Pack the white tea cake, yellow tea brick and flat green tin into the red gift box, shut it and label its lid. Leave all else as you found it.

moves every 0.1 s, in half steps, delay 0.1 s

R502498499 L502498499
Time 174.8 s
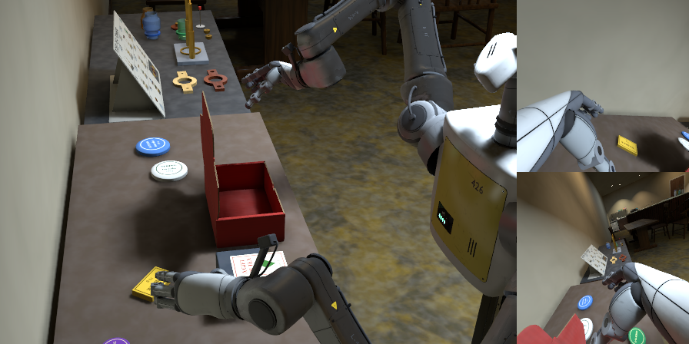C531 R497672627419559499499500600104t509490633i525612635m507613635r489613631e597612653 L476690469487556582599504513104t509510633i525388635m507387635r489387631e571722407

R502494499 L502494499
R502486499e495490503 L502486499e500488502
R504474499e493478502 L502476499e500476502
R504464499e493466502 L504464499e502466500
R502456499e496462501 L504456499e498458500
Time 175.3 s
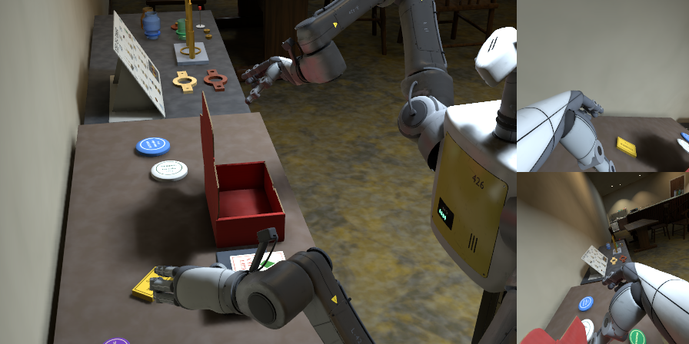C531 R497668626419559499499500600104t509490633i525612635m507613635r489613631e597609653 L476686469488556582599504513104t509510633i525388635m507387635r489387631e571720407

R502446500e502460500 L502446499e494452499
R502446500e502460500 L502448499e494454500
R504454499e496460501 L502456499e498458501
R502458499e493462502 L502460499e500460500
R502460499e491464502 L502462499e500462500
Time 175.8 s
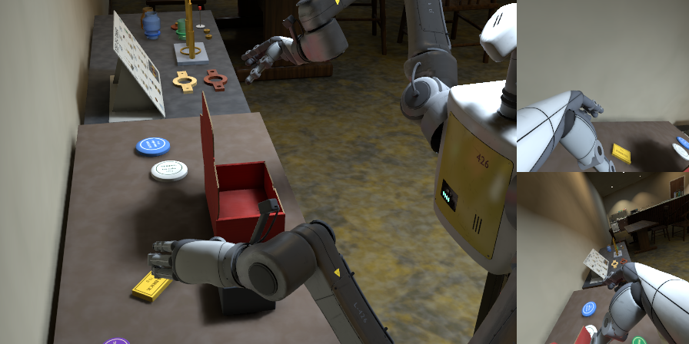C531 R497654627419559499499500600104t509490633i525612635m507613635r489613631e598595652 L476672469488556582599504513104t509510633i525388635m507387635r489387631e570705406

R502460499e493464502 L502460499e500462502
R504456499e495462503 L502456499e498460501
R504456499e495462503 L502456499e498458500
R502460499e491462502 L502460499e500460500
R502460499e491464502 L502462499e500462500
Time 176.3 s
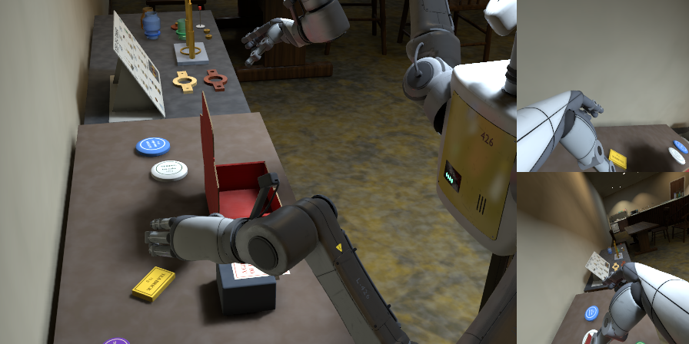C531 R497644627419559499499500600104t509490633i525612635m507613635r489613631e598586652 L476662469488556582599504513104t509510633i525388635m507387635r489387631e570696406

R502458499e493464502 L502460499e500462502
R504458499e495462503 L502458499e500460502
R504458499e493462502 L504458499e500460500
R502458499e493462502 L504458499e500460500
R502458499e493464502 L502458499e500460502
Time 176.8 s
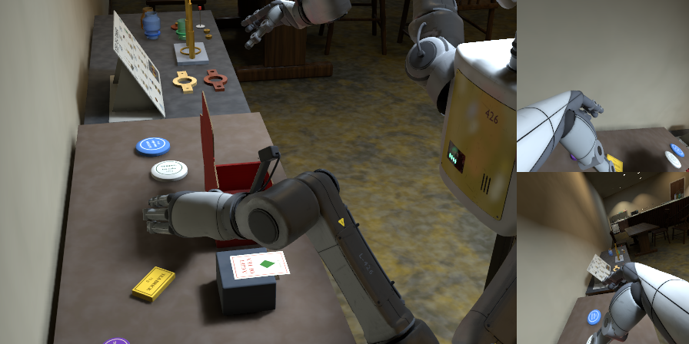C531 R497633627419559499499500600104t509490633i525612635m507613635r489613631e598575652 L476651469488556582599504513104t509510633i525388635m507387635r489387631e570685406

R502462499e491464504 L502462499e501462502
R502470499e486466505 L502472499e505468503
R504480499e488480505 L502482499e503480503
Re493496504 Le500492500
hold
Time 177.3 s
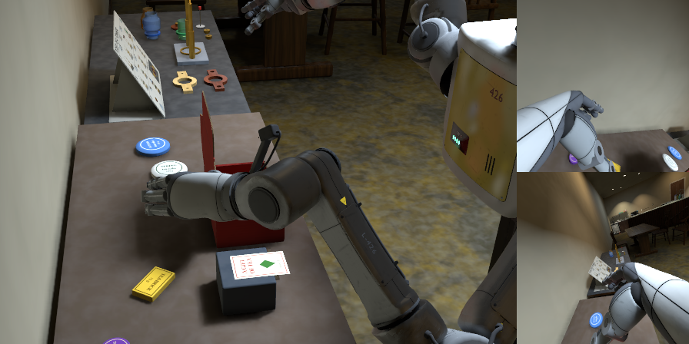C531 R497626627419559499499500600104t509490633i525612635m507613635r489613631e597566653 L476644469488556582599504513104t509510633i525388635m507387635r489387631e571676407

hold
hold
hold
R503500497498500500500
R504508491492500498500
R505524479485500496500
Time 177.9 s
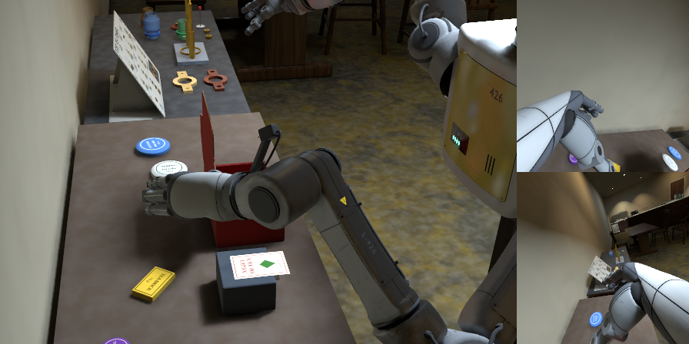C531 R497626626419559499499501600104t509490633i525612635m507613635r489613631e597566653 L476644469488556582599504513104t509510633i525388635m507387635r489387631e571676407

R509540463473500493500e477512509
R513552448459500490500e475514508
R520560431450502487500e470522513
R525564411438506484500e463530517
R529564394426508481500e460536519
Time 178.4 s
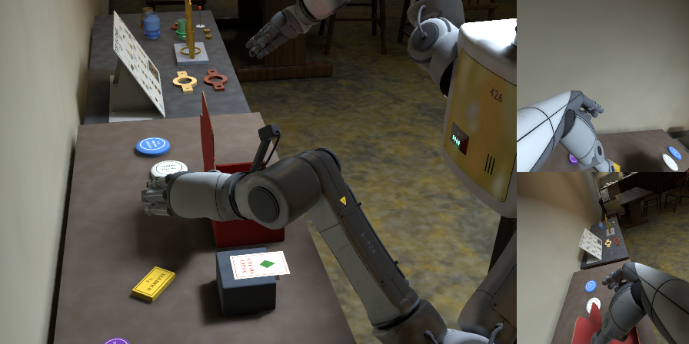C531 R501642608425562475505542590104t509490633i525612635m507613635r489613631e589571656 L476644469488556582599504513104t509510633i525388635m507387635r489387631e571676407

R534554375415512476500e458542520
R535534354404518473500e453548521
R531504339392524468500
R521468330381530463500
R508430333375538458500
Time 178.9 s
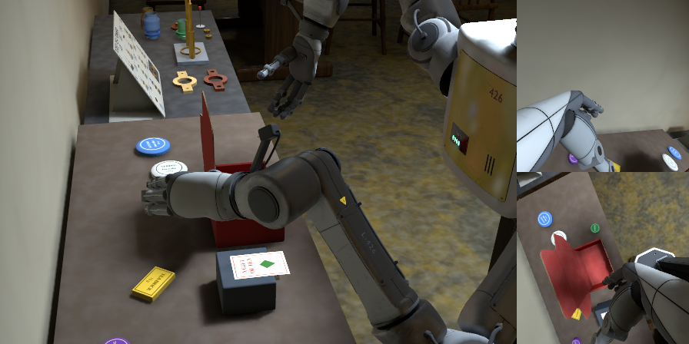C531 R509649572430543443533590528104t509490633i525612635m506613635r489613631e579582661 L476644469488556582599504513104t509510633i525388635m507387635r489387631e571676407

R490396347372542451500
R471372371372544443500
R451364403374548435500e435564498
R431366433379550426500
R411382459383550418500
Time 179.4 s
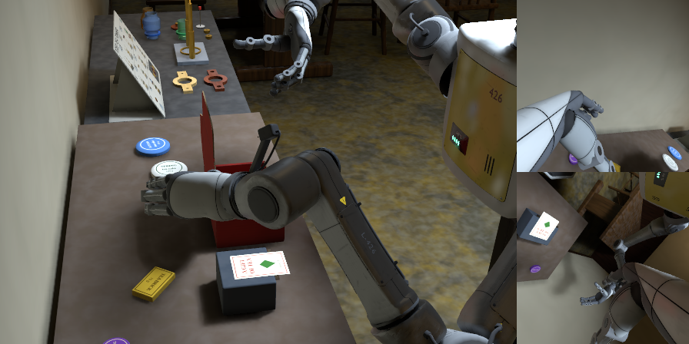C531 R500617538417517447556526421104t509490633i525612635m506613635r489613631e563598662 L476644469488556582599504513104t509510633i525388635m507387635r489387631e571676406

R396410480388550412500
R387444496396548407500e418572467
R385480504406548406500e419572463
R391518507417548406500
R406550503429548407500
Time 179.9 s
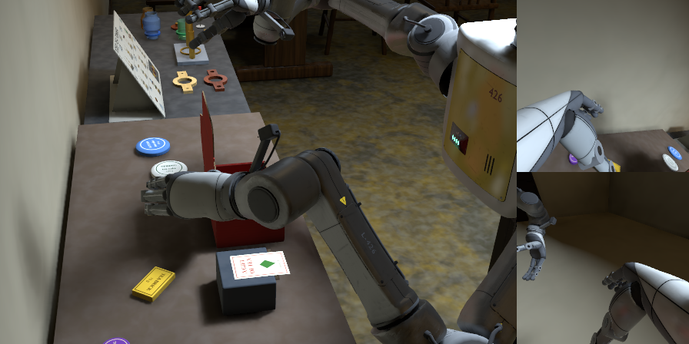C531 R468604536426552457477421444104t509490633i525612635m506613635r489613631e540616653 L476644469488556582599504513104t509510633i525388635m507387635r489387631e571676407

R424576499440548410500
R444592492454548414500
R467600485466546421500e442528444
R486602484475542428500e448520445
R500596484483538436500e454518447
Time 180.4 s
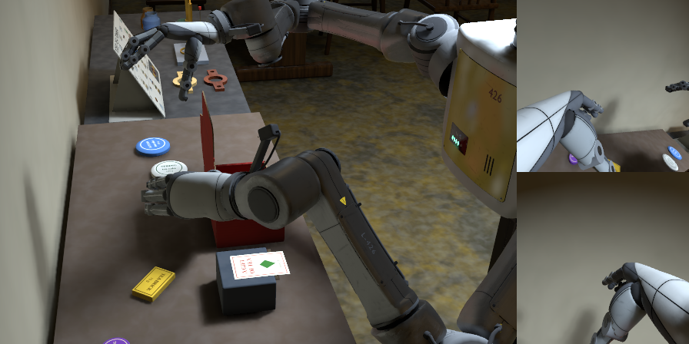C531 R455628534458578454413450494104t509490633i525612635m506613635r489613631e528624642 L476644469488556582599504513104t509510633i525388635m507387635r489387631e571676406

R512586485492534444500e458514448
R522574487500528452500
R524558488503522464500
R523544491503518472500
R518530494504514478500
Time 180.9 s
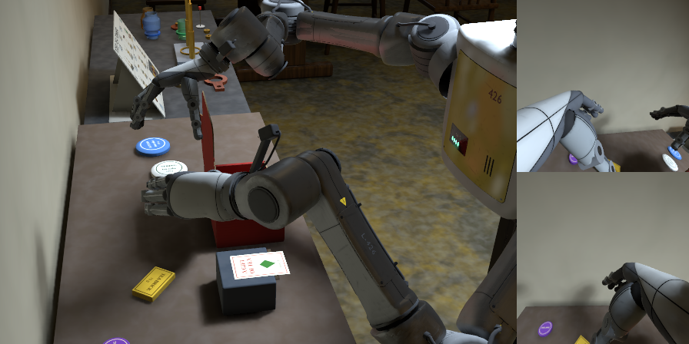C531 R460651531486589457403496524104t509490633i525612635m506613635r489613631e518628630 L476644468488556582599504513104t509510633i525388635m507387635r489387631e571676406

R513516497503508488500
hold
R504500499500500498500
hold
hold
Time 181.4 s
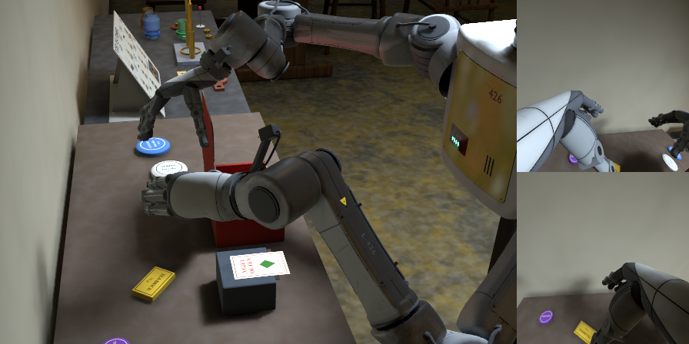C531 R462654530490591459404502527104t509490633i525612635m506613635r489613631e516629628 L476644468488556582599504513104t509510633i525388635m507387635r489387631e571676406

hold
hold
hold
R504494501
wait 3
B499496498
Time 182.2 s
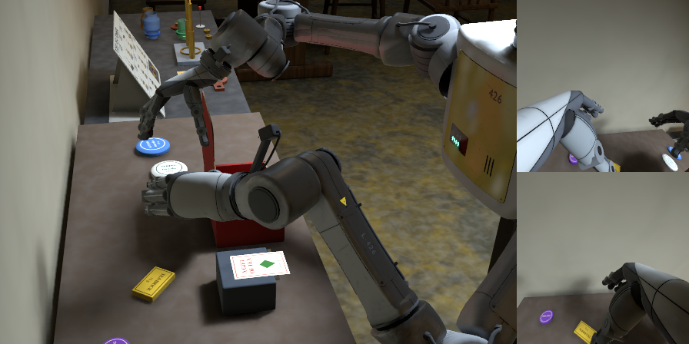C531 R462653531490591459404502527104t509490633i525612635m506613635r489613631e516628628 L476644468488556582599504513104t509510633i525388635m507387635r489387631e571676406

B497487493
R503498503 B495475487
B492464482
B489454477
B487447473
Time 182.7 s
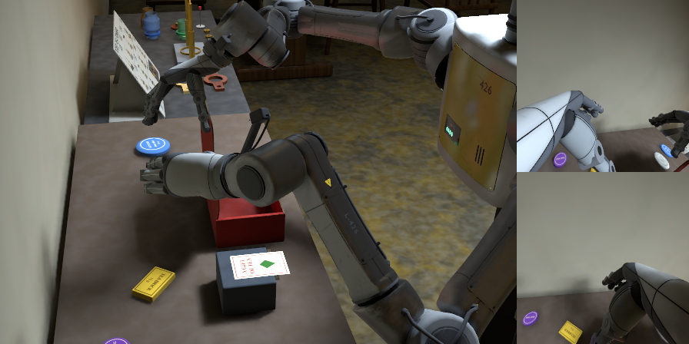C531 R462653555488591460405502532104t509490633i525612635m506613635r489613631e522628651 L472644493492555583600504507104t509510633i525388635m507387635r489387631e564676426

B486441470
B486439469
B486439469
B486441470
B486445471
